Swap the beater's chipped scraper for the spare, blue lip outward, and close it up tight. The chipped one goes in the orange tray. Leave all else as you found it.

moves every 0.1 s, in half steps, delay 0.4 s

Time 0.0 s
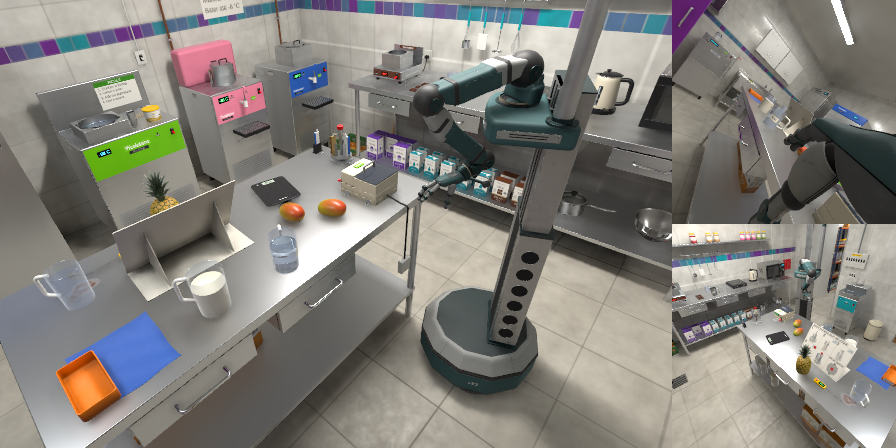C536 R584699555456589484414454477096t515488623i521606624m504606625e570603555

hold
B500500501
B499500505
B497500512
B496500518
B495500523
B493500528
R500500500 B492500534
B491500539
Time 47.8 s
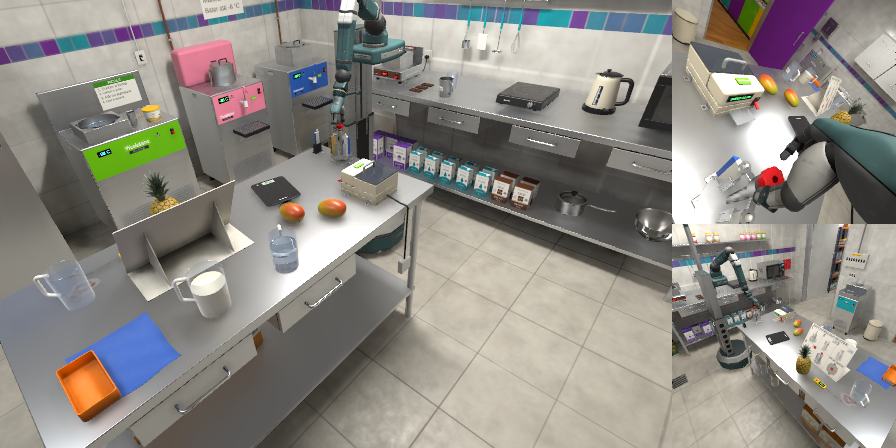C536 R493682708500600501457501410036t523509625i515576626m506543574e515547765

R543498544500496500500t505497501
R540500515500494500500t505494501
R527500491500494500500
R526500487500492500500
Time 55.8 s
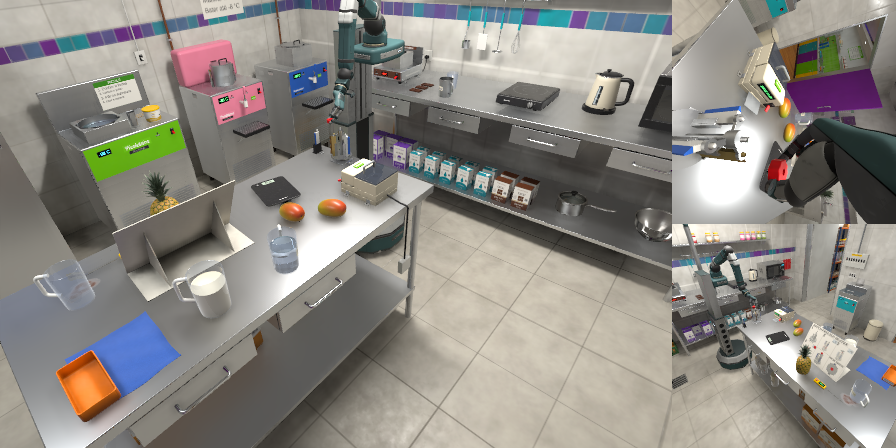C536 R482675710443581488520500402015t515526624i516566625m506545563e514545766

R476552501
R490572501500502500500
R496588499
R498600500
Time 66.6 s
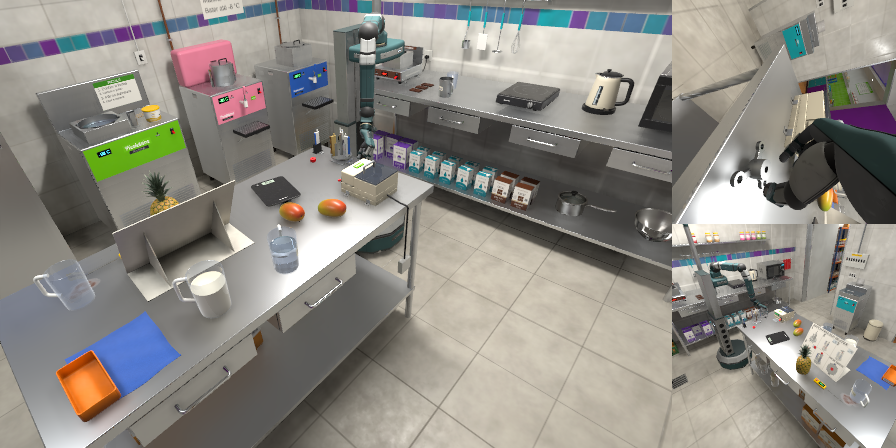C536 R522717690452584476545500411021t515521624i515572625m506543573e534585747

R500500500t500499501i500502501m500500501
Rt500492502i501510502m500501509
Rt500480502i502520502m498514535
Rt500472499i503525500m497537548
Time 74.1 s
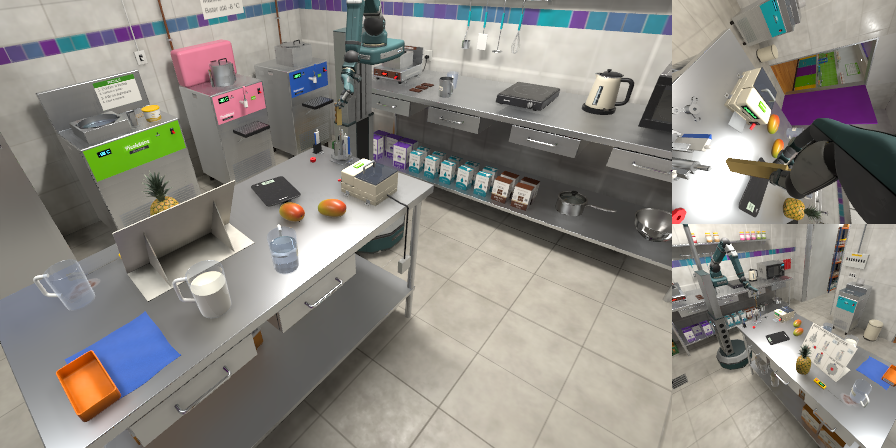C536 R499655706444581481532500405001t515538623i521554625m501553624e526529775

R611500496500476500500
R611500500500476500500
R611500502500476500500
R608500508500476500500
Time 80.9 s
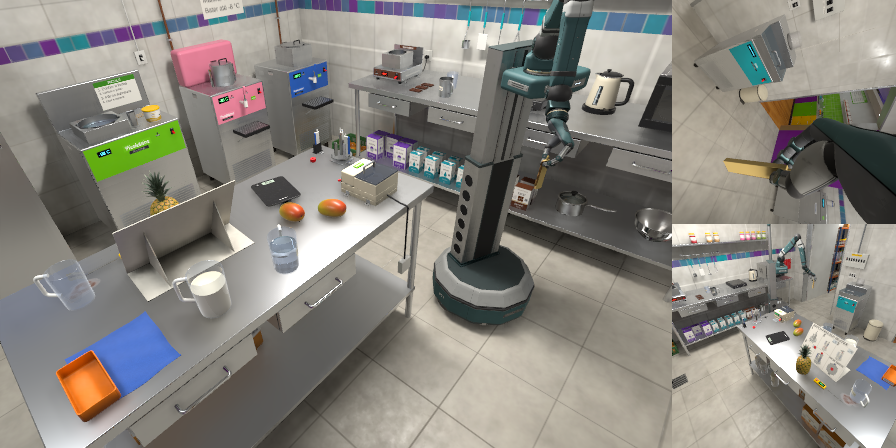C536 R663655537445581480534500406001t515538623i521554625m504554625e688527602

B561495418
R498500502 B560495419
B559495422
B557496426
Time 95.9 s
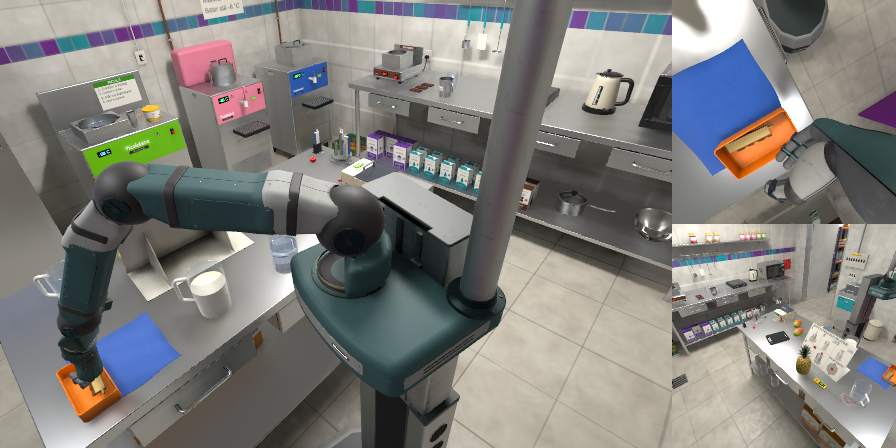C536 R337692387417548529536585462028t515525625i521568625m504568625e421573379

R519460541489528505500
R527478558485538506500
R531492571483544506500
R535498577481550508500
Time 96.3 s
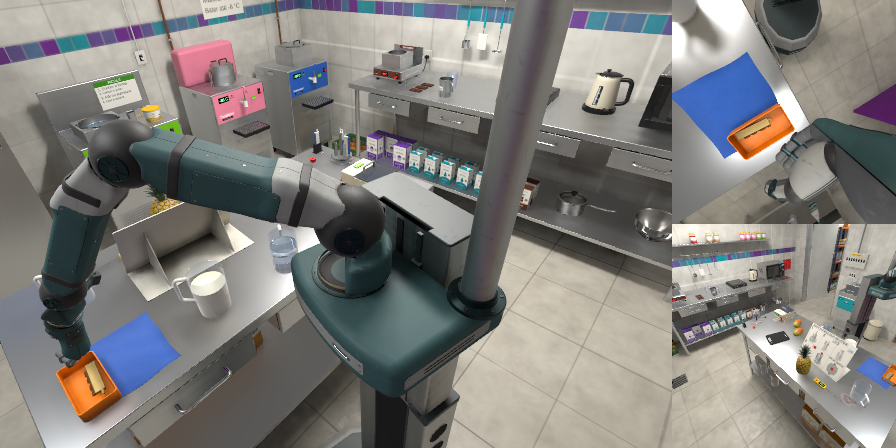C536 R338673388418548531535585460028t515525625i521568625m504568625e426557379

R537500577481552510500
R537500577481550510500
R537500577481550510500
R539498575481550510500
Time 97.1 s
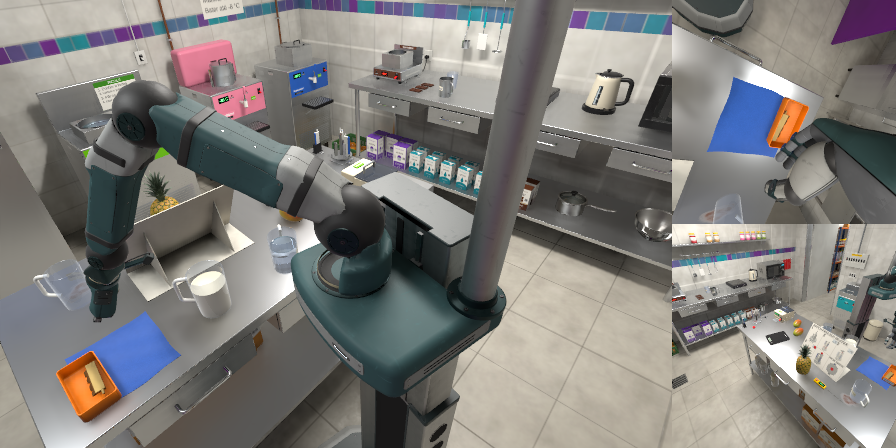C536 R354669421449554567482570430028t515525625i521568625m504568625e433547394

R550498565480550514500
R550498565480550514500
R550498565480548516500
R553498561480548516500
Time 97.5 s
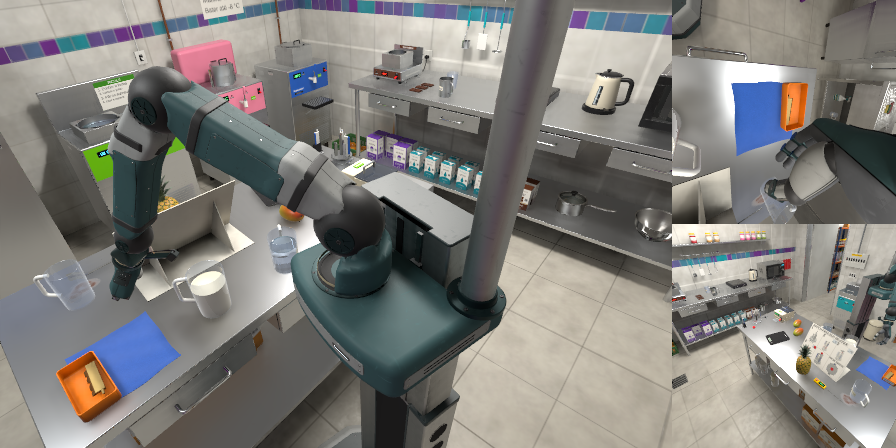C536 R365669435470561573450556433028t515525625i521568625m504568625e436544401

R555498559480548516500
R557498556482548518500
R560498552481548520500
R560498550481548520500
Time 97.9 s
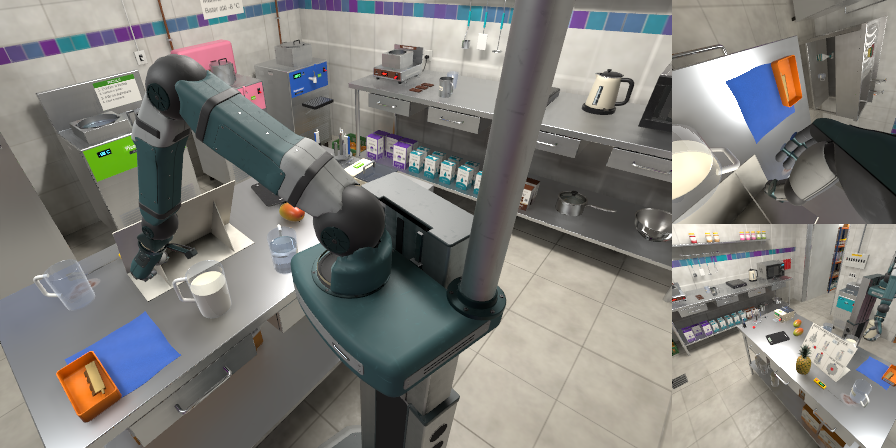C536 R375669446487568572426541447028t515525625i521568625m504568625e440542407

R562498548481548520500
R562498548481548520500
R564498548481546520500
R561498546483544520500
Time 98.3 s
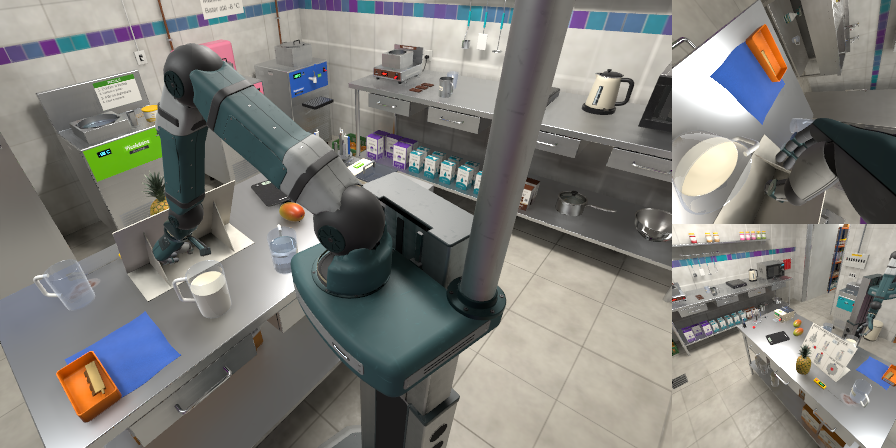C536 R388669457501578563407523473028t515525625i521568625m504568625e445540413

R555498541486540518500
R539500529490526513500
R516500514497512506500
hold
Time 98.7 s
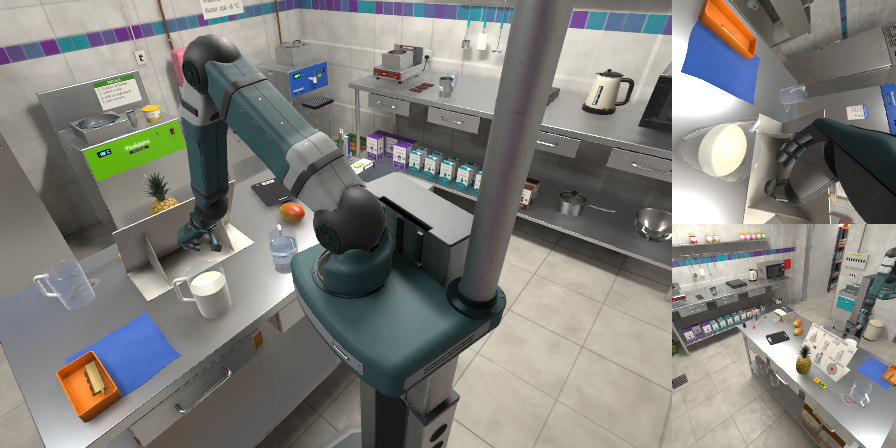C536 R403669467509587548401505510028t515525625i521568625m504568625e453538421

R502500502
hold
hold
B500500501
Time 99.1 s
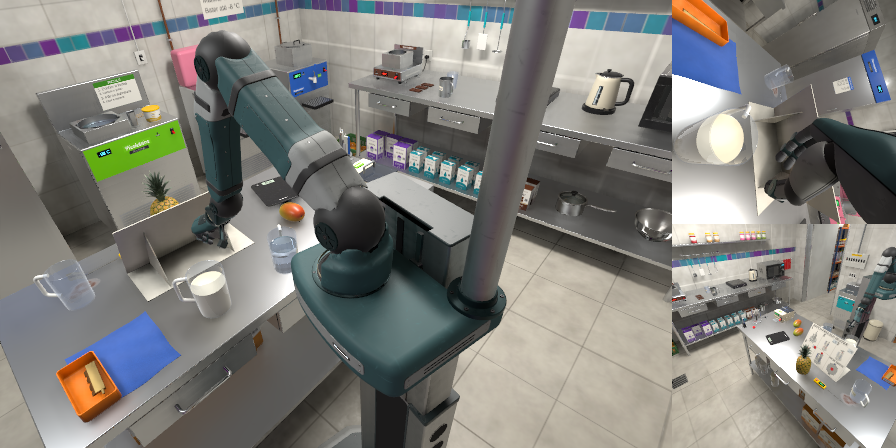C536 R408669470509590543402500522028t515525625i521568625m504568625e455538424

R500500500 B497500501
B493500502
B488500503
B483500505
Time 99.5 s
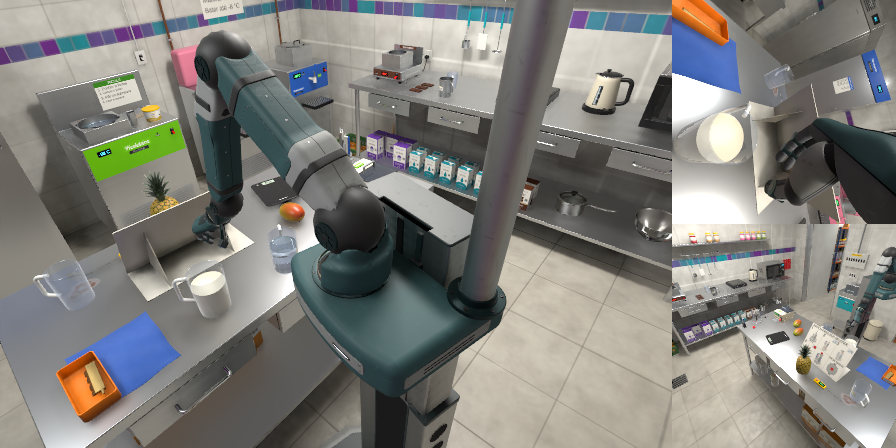C536 R408669471509590543402500522028t515525625i521568625m504568625e455538424

B478500506
B474500507
B469500508
B464500509
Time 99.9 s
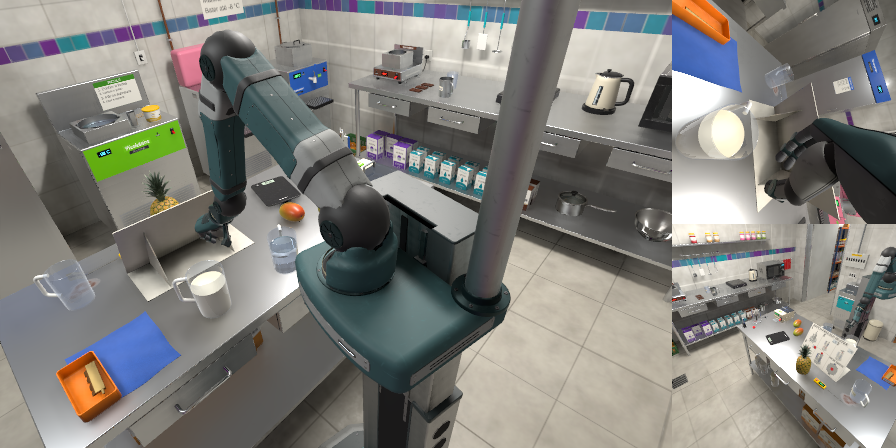C536 R410669472509590543402500521028t515525625i521568625m504568625e457538425

B460500511
B456499512
B452499513
B448499512
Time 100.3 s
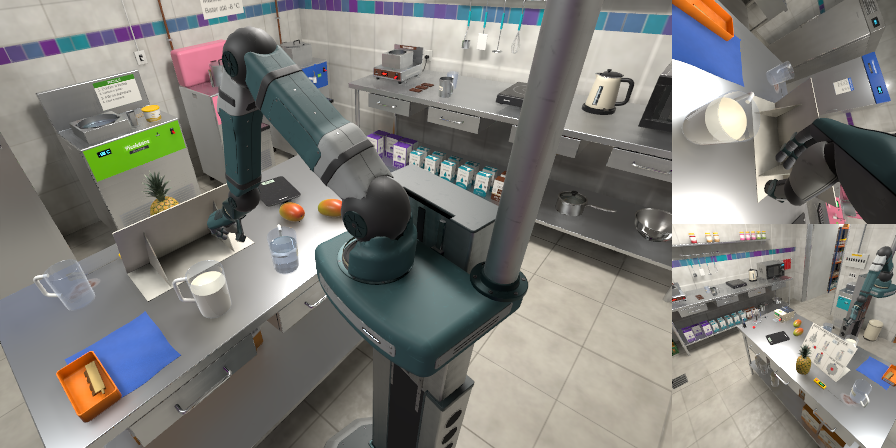C536 R418669476508590543402500519028t515525625i521568625m504568625e465538430

B445499513
B442499514
B439499515
B436499516
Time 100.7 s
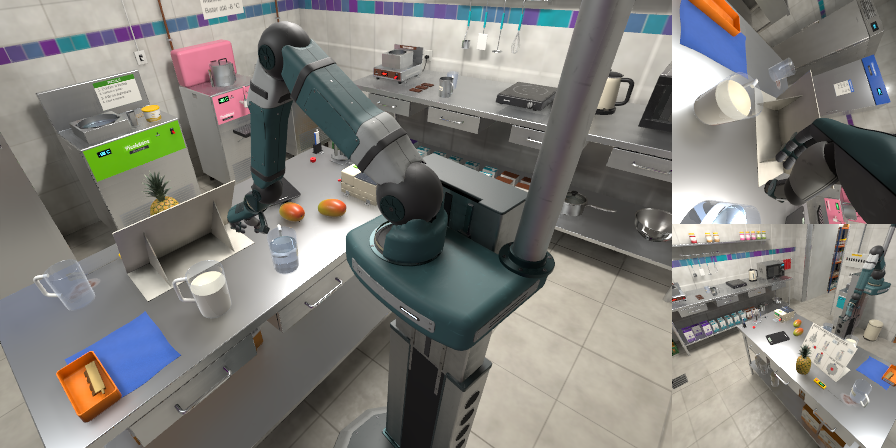C536 R433669485507590544401500515028t515525625i521568625m504568625e483538442

B433499517
B431499517
B429499518
B427499518
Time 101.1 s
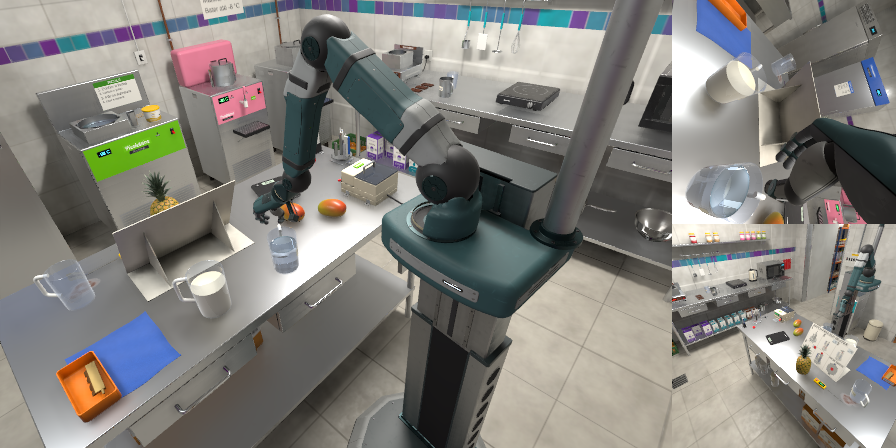C536 R447669495505590544401500511028t515525625i521568625m504568625e497538452

B427499519
B425499519
B424499520
B424498520
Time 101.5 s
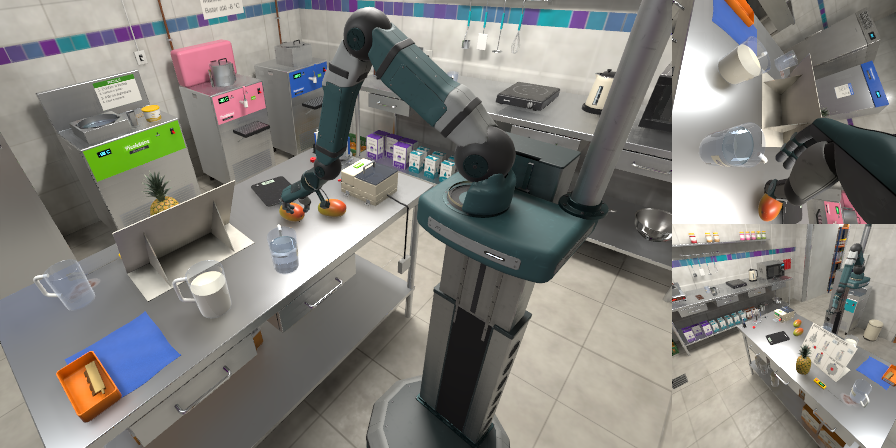C536 R466669509502590544400500506028t515525625i521568625m504568625e518538468

R500500500 B424498520
B424499518
R500500502 B425499517
B426499519
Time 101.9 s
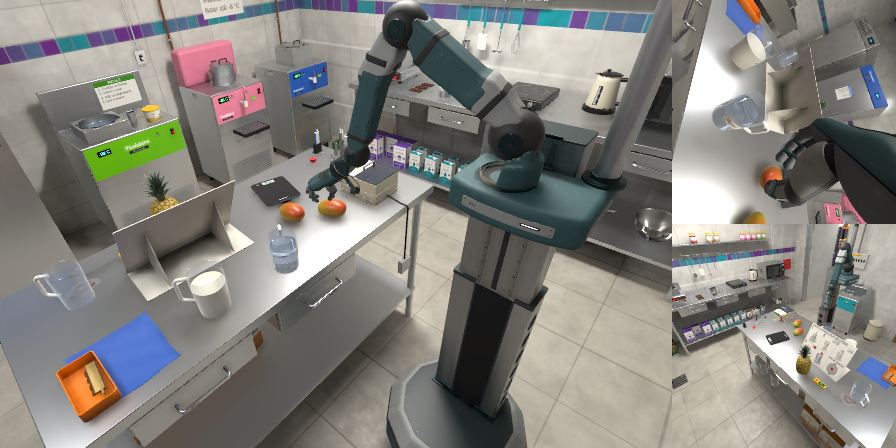C536 R486669525500590544400500500028t515525625i521568625m504568625e539538487

B428498519
B428498519
B430499517
B433499515
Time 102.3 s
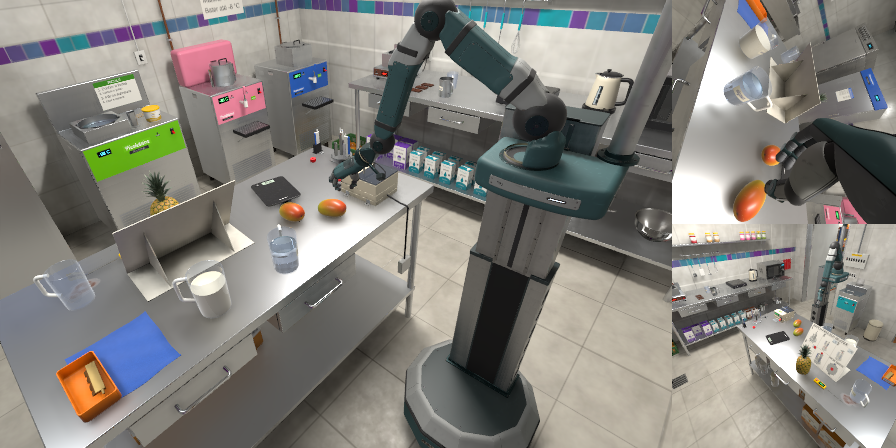C536 R504669542497590544400500494028t515525625i521568625m504568625e559538507

B435499516
B438499516
B441499515
B444499514
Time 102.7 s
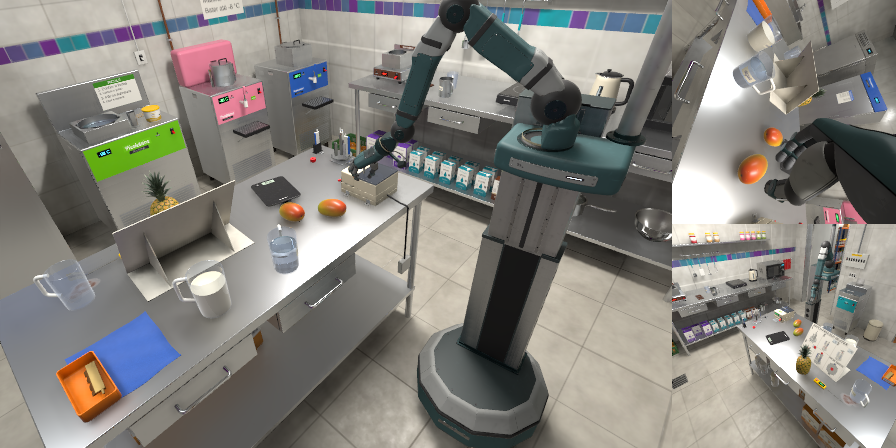C536 R522669561495590544401500488028t515525625i521568625m504568625e582538533

B447499513
B451499512
B455499511
B459499510
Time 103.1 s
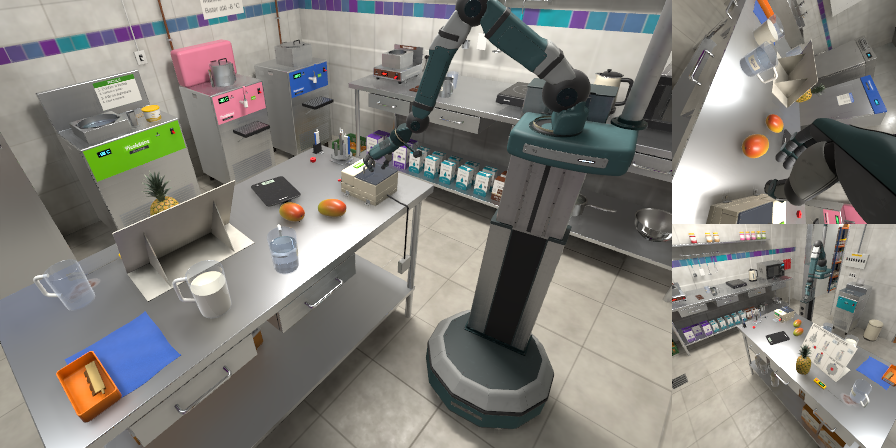C536 R534669574493590543401500484028t515525625i521568625m504568625e593538546

B463499508
B467500507
B472500506
B477500506
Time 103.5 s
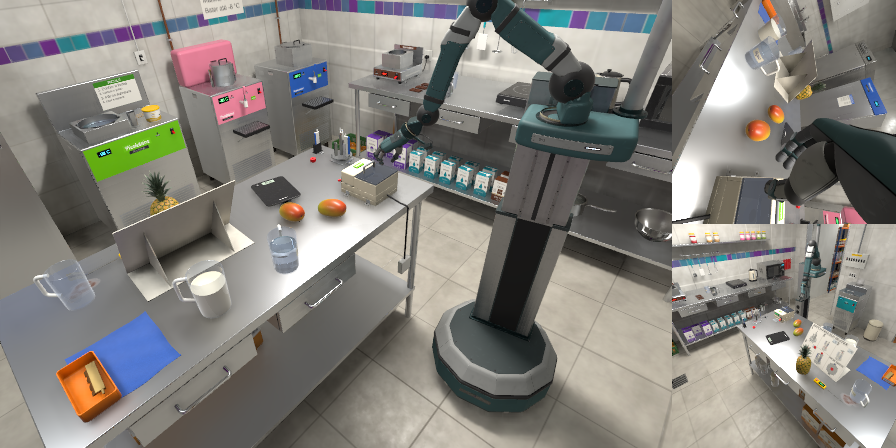C536 R543669587491590543402500480028t515525625i521568625m504568625e604538561

B481500506
B486500504
B491500503
hold
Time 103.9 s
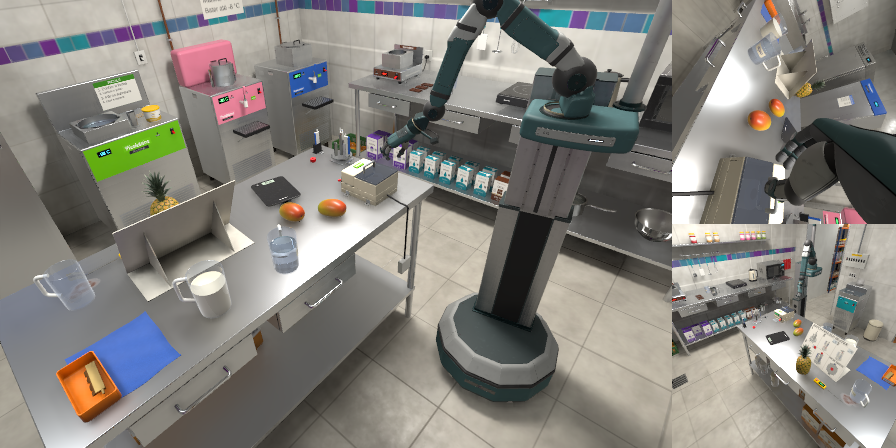C536 R550669595490590543402500478028t515525625i521568625m504568625e611538572

B496500505
B491500511
B484499519
B477499526
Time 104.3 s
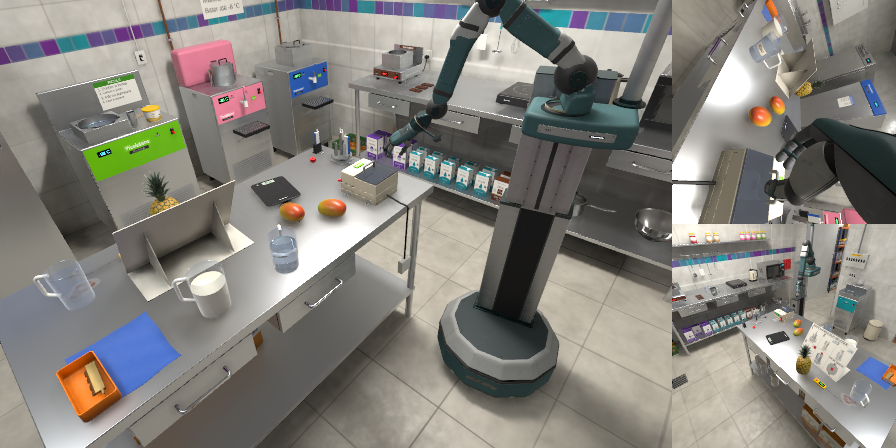C536 R552669599490590543403500477028t515525625i521568625m504568625e615538577

R502500500 B469499533
R500500498 B462498540
B457498548
B451498553
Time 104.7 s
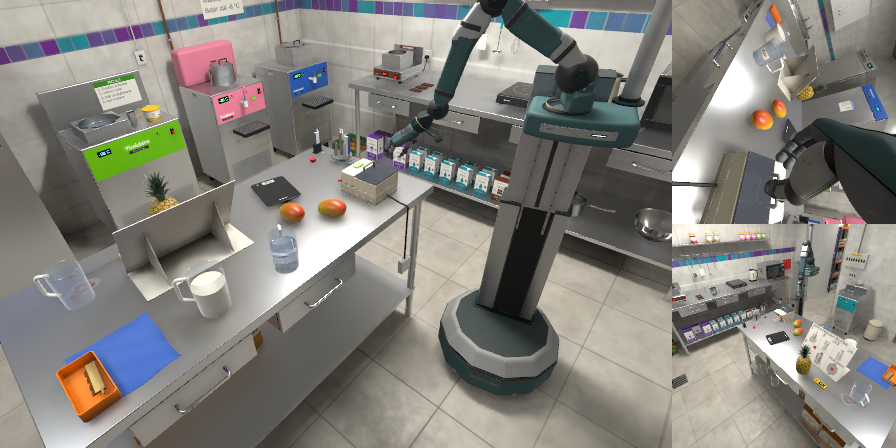C536 R554669597488590542404500472028t515525625i521568625m504568625e617538579

B445497559
R500500500 B440496567
B437496570
B433495573
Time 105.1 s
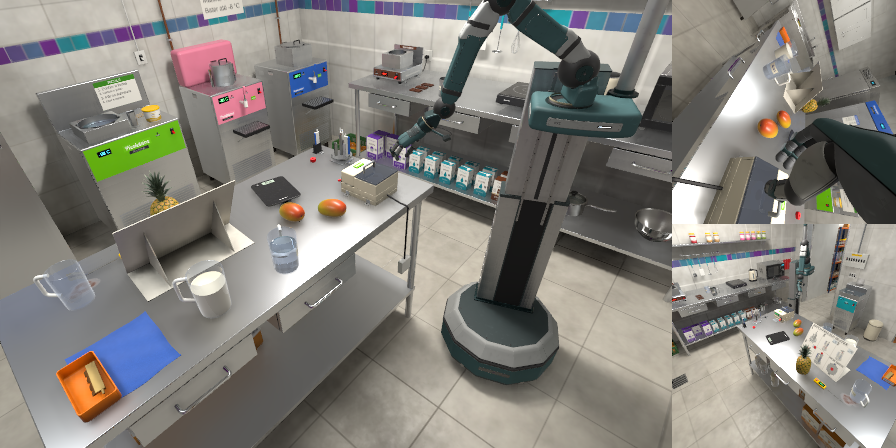C536 R558669594483590540408500461028t515525625i521568625m504568625e623538583

B430495577
B429495578
R500500500 B428495579
B428494581
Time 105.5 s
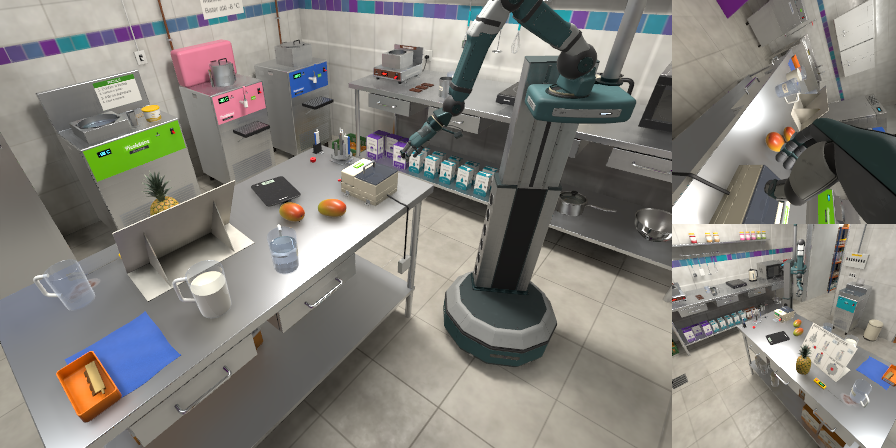C536 R567669592475590536418500443028t515525625i521568625m504568625e632538593

B429494580
B430494577
B431495574
B434495571
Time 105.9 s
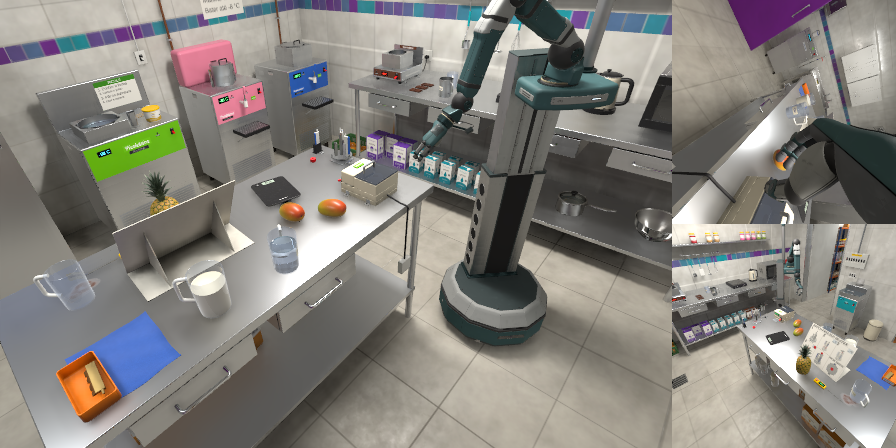C536 R578669591467590529434500425028t515525625i521568625m504568625e640538608

B438495569
B442496564
B447496556
R498502498 B452497551
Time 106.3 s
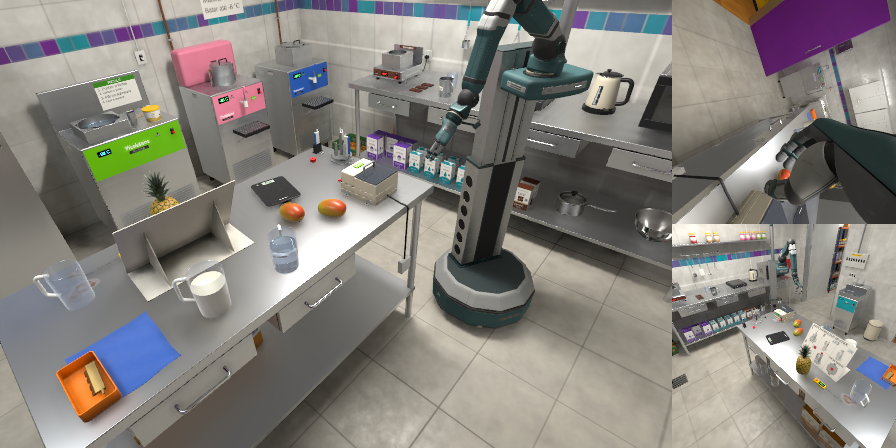C536 R587669593461590520453500412028t515525625i521568625m504568625e645538624

B458497544
B465498536
R500500498 B472498527
B479499518
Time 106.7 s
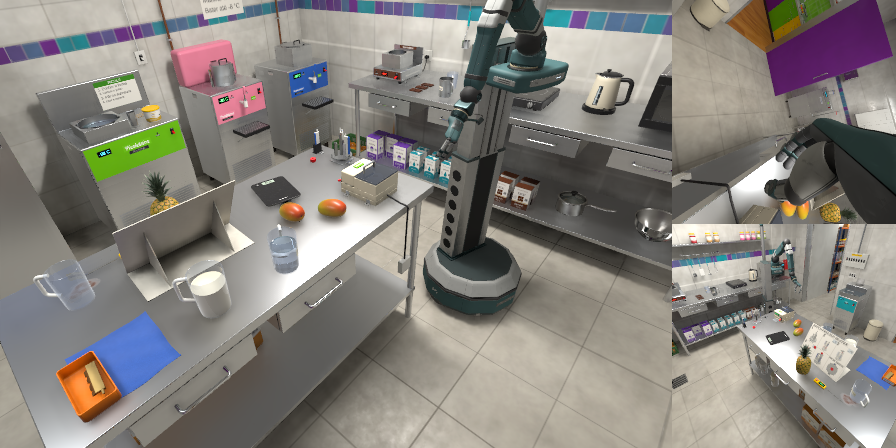C536 R596669595458590512472500404028t515525625i521568625m504568625e645538637

B486499511
R500500500 B493499505
B492499503
B481499506
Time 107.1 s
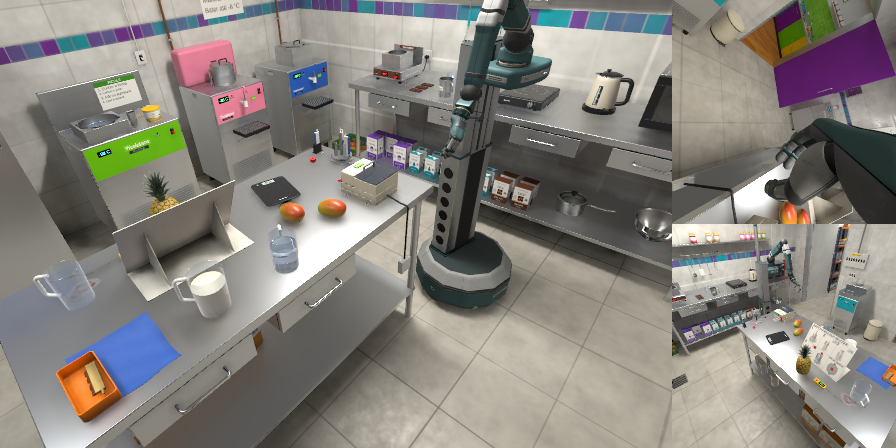C536 R600669598457590507483500401028t515525625i521568625m504568625e644538647

B465499508
B455499506
B452500505
R500500498 B458500503
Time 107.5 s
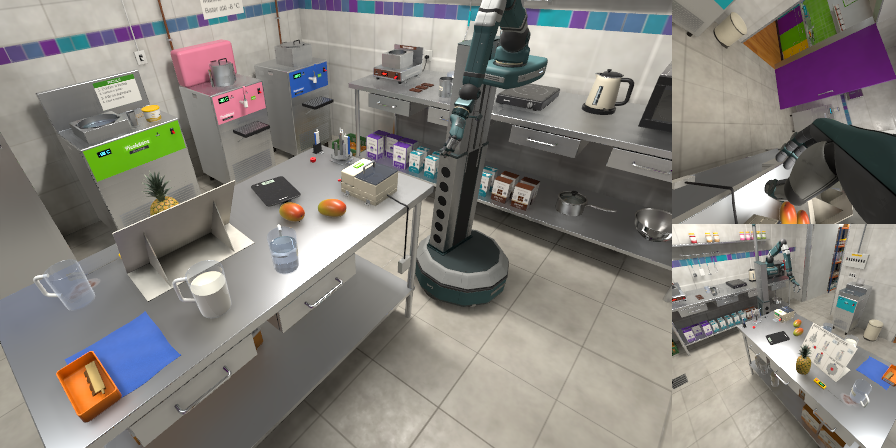C536 R600669599456590507485500401028t515525625i521568625m504568625e643538649

B472500500
B488500497
hold
hold
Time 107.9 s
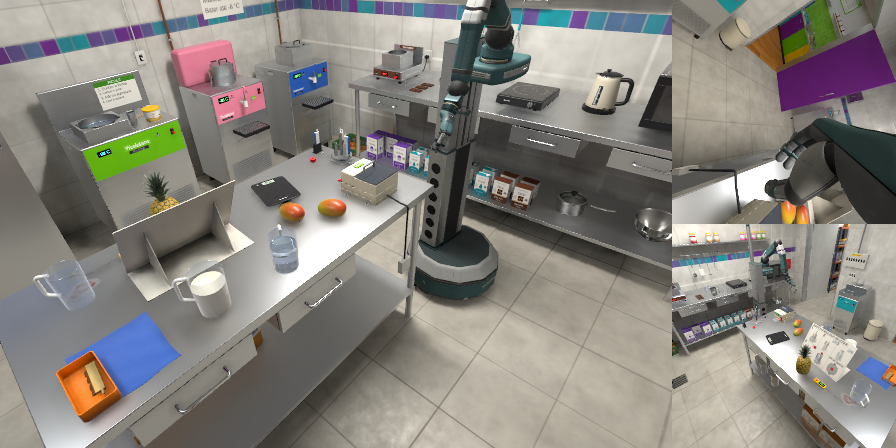C536 R590669613456590505489500401028t515525625i521568625m504568625e632538664

hold
hold
hold
hold
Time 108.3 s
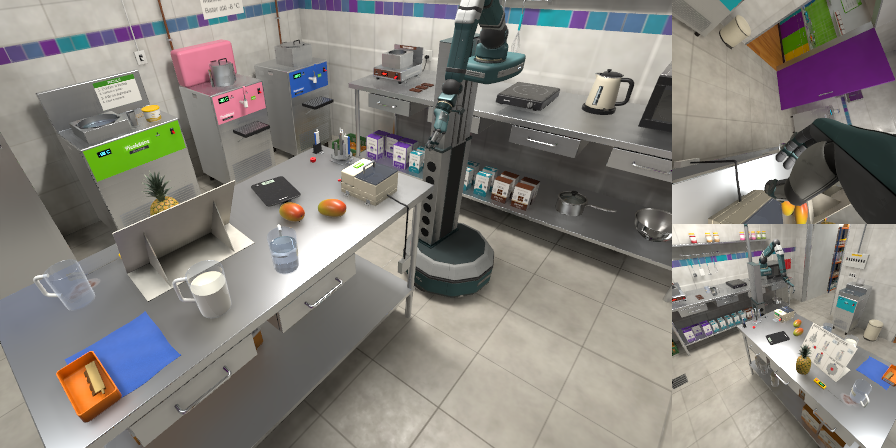C536 R588669615456590505488500401028t515525625i521568625m504568625e630538667

hold
hold
hold
hold
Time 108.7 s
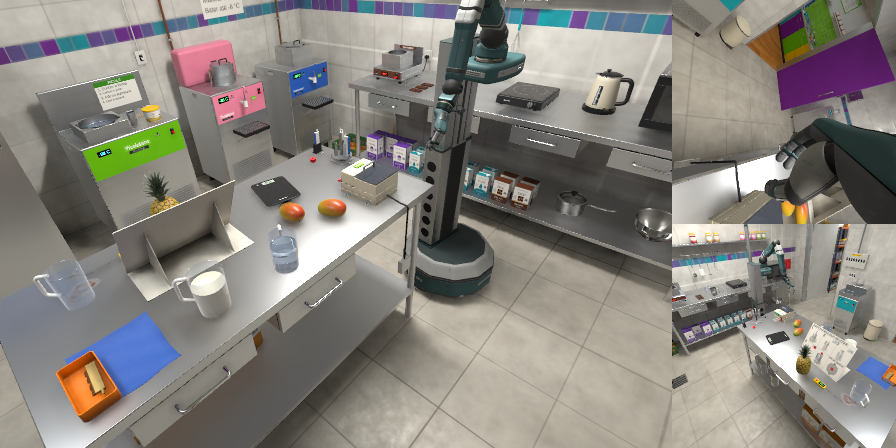C536 R588669615456590505488500401028t515525625i521568625m504568625e630538667

B495500500
B487500501
B477500500
B469500498
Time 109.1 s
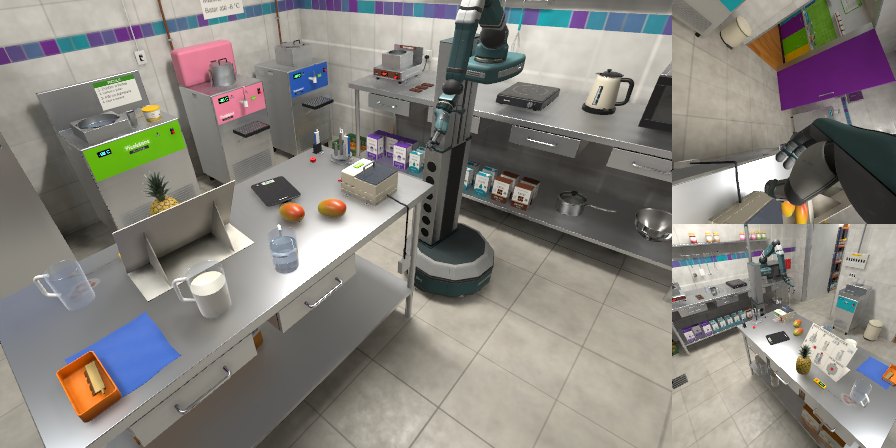C536 R588669615456590505489500401028t515525625i521568625m504568625e630538667

B461500497
B453501499
B446501500
B441500503
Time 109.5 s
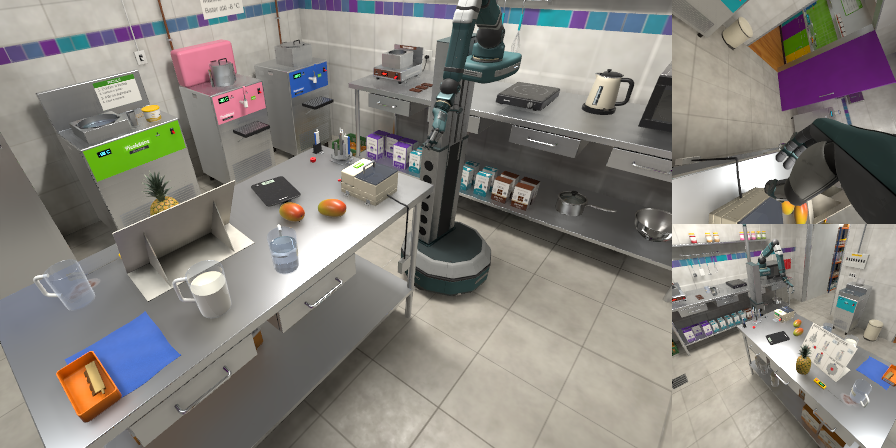C536 R584669621456590505490500401028t515525625i521568625m504568625e625538673

B437500505
B433500504
B431501504
B430500505
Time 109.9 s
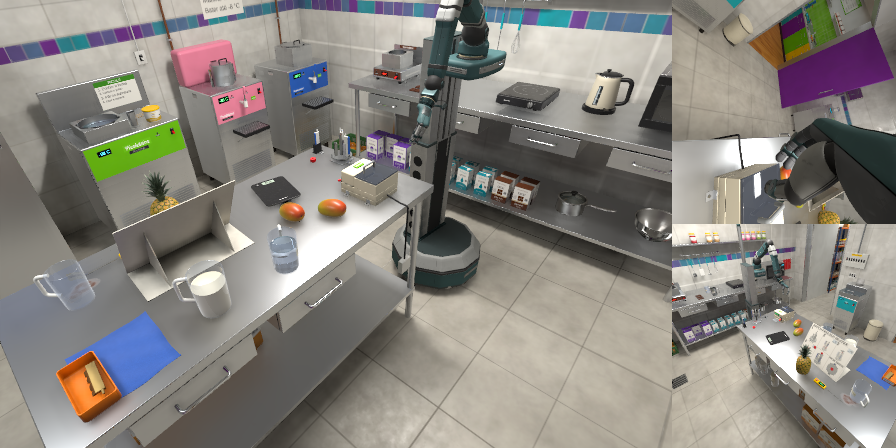C536 R572669635456590504490500400028t515525625i521568625m504568625e615538685

B430500506
B430500506
B433500505
B436500506
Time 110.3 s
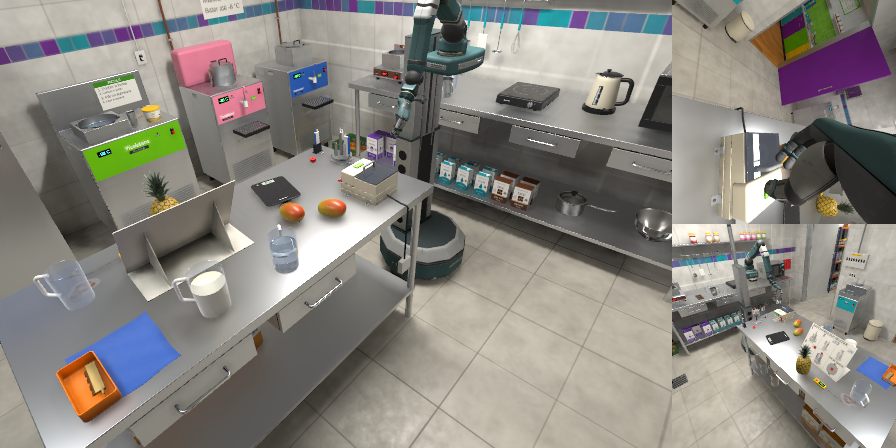C536 R554669656456590504491500400028t515525625i521568625m504568625e597538706

B441500505
B447500505
B454500504
B460500504
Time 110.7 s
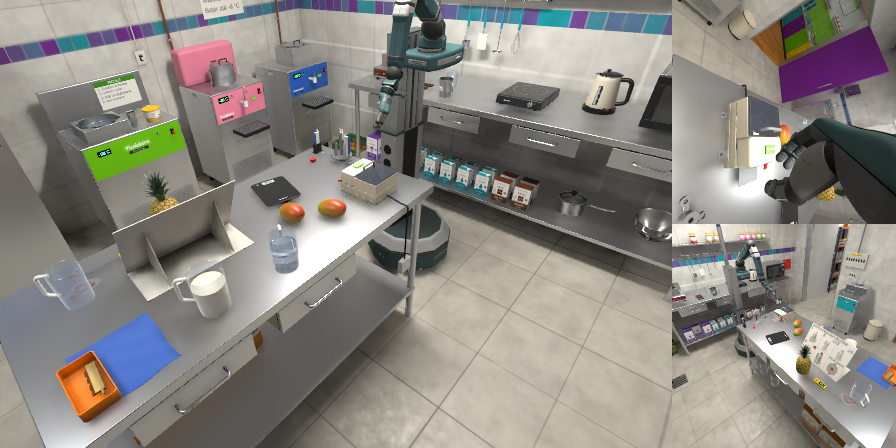C536 R534669679456590503493500400028t515525625i521568625m504568625e574538732

B469500503
B477500502
B486500501
hold
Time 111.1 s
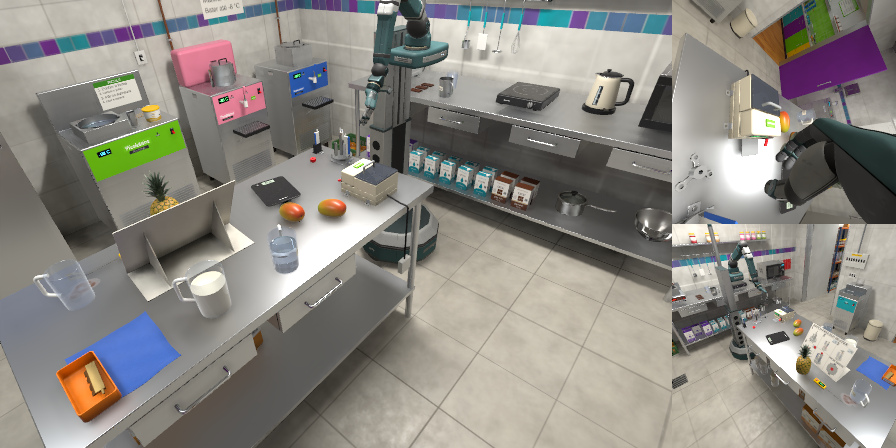C536 R522669693456590502494500400028t515525625i521568625m504568625e560538747

B496500503
B492500507
B485500512
B479500516
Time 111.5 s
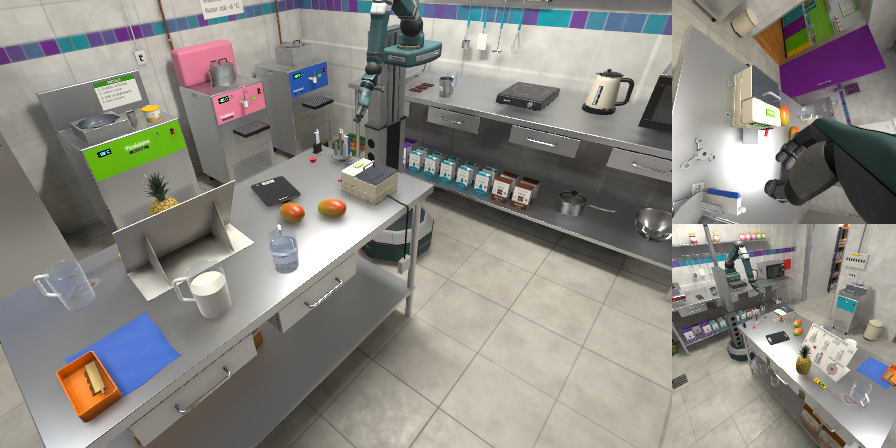C536 R517669698456590502495500400028t515525625i521568625m504568625e556538752

B473500520
B467500524
R502500498 B461499529
B457499533
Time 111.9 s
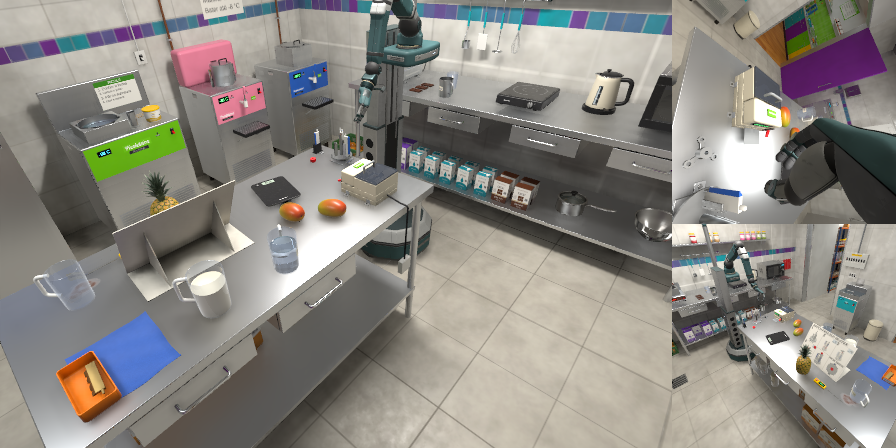C536 R517669699456590501497500400028t515525625i521568625m504568625e555538753

B452499535
B447499538
B443498542
B439498546
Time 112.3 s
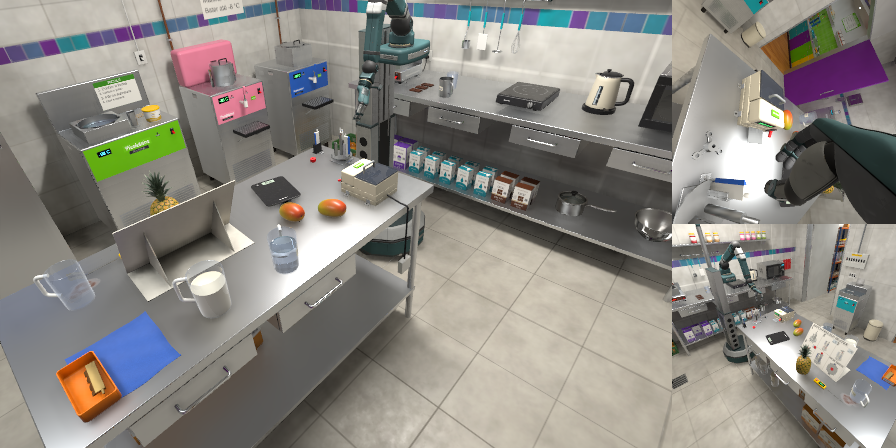C536 R516669706456590497506500400028t515525625i521568625m504568625e548538764

B436497547
R500500500 B433497549
B430497550
B428497551
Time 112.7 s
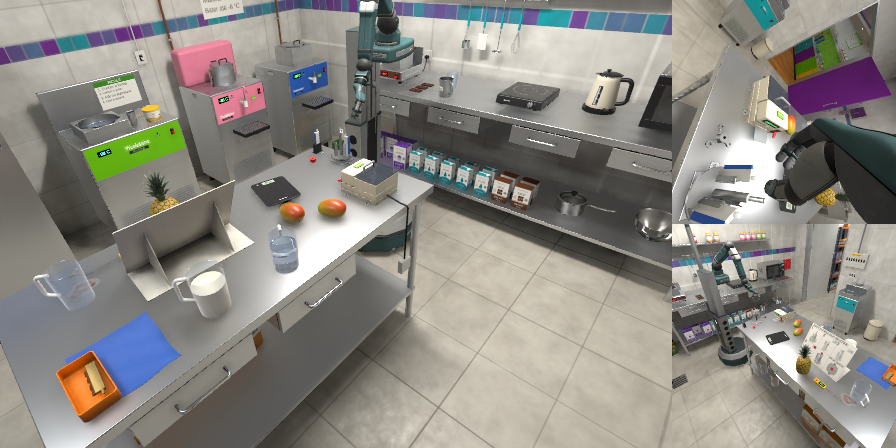C536 R513669713457590493517500401028t515525625i521568625m504568625e540538773

B427496553
B427496554
B426496553
B425496553
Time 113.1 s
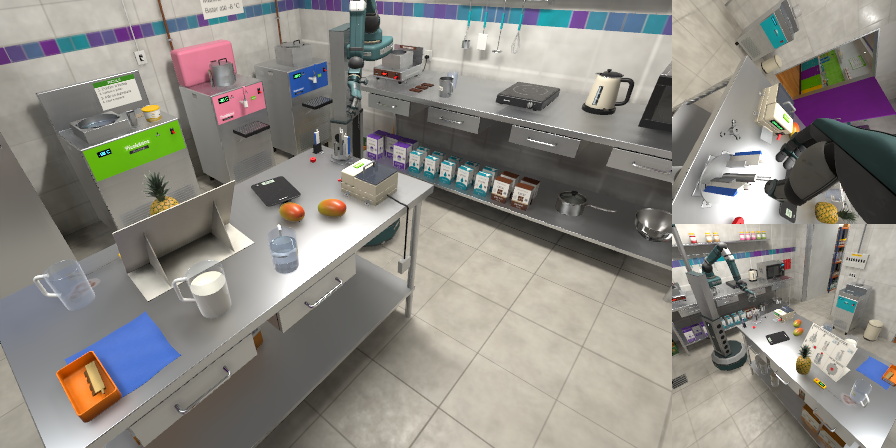C536 R508669724458590486531500405028t515525625i521568625m504568625e526538787

B426496553
B428496552
B429496551
B431497549
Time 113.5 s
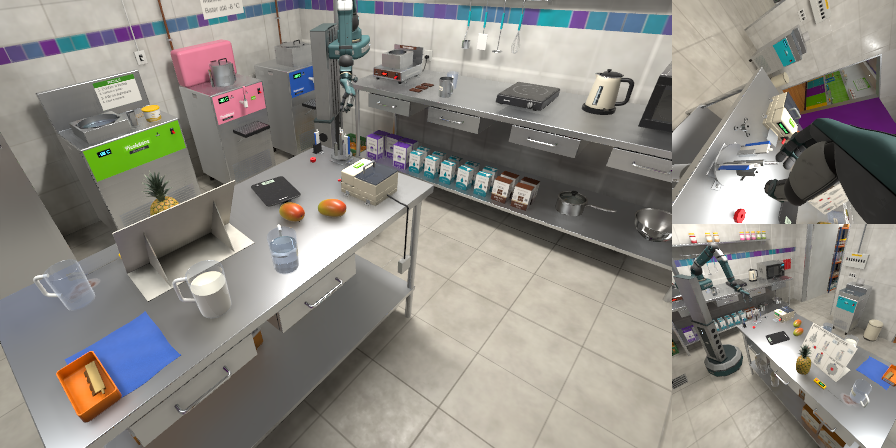C536 R501669734461590480546500411028t515525625i521568625m504568625e508538799

B434497546
B437497546
B440497543
B444498539
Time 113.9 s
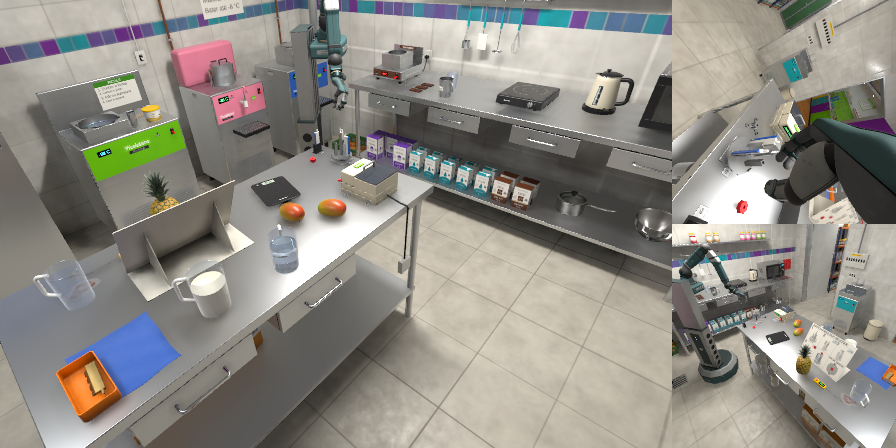C536 R490669744465590473561500421028t515525625i521568625m504568625e484538810

B448498536
B453498534
B458498531
B463498526
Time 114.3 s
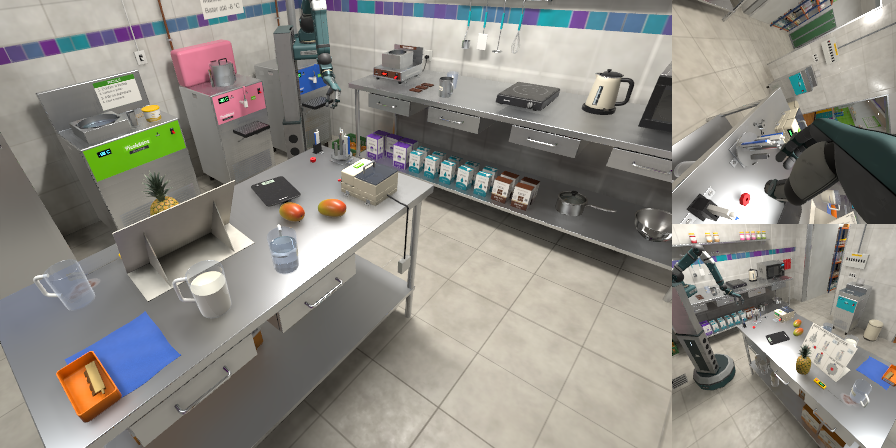C536 R482669750469590469571500430028t515525625i521568625m504568625e467538814

B469499521
R500500500 B475499516
B480499513
R500500500 B486499510
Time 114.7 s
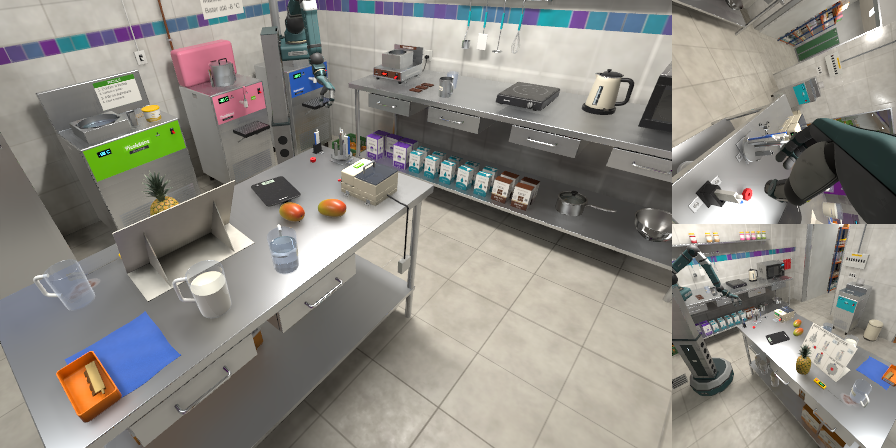C536 R476669753472590466577500436028t515525625i521568625m504568625e457538816

B493499506
hold
hold
hold
